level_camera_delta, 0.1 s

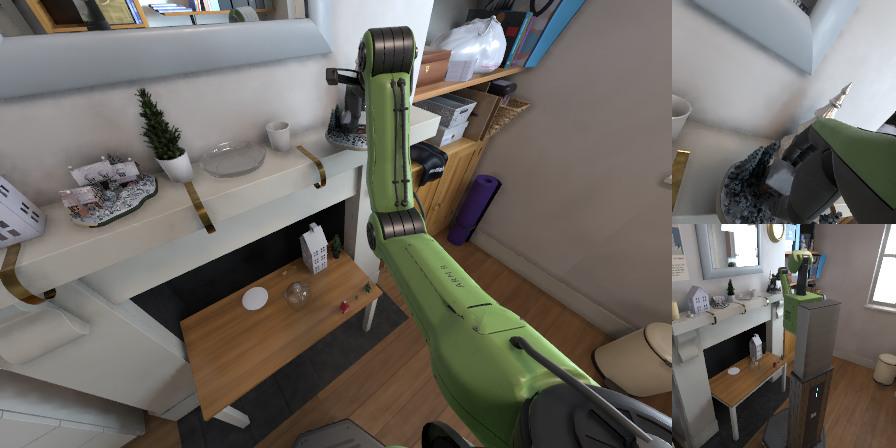R 38 235 587, -8 97 24, -7 -25 97, 32, tips 15 28 124, 21 75 125, 4 76 125, -13 76 122. Base. Head -14 45. Camera 1057, 0 70 71, 100 0 0

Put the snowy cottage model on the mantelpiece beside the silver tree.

R464500528496492499485t502533486i499480495m500491498r501495499 E500499
